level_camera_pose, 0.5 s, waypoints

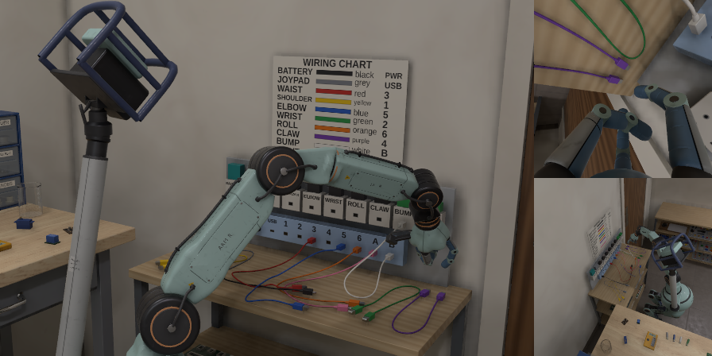R 420 553 1507, 26 86 43, 46 -50 73, 38, tips 0 28 102, 23 13 146, -23 13 147. Base. Camera 652, 0 22 98, 100 -1 0
R605638627526586543546450573038t500500500i500500500m500500500 B500500500

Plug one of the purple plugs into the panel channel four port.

R612647629528585545545448572038t500500499
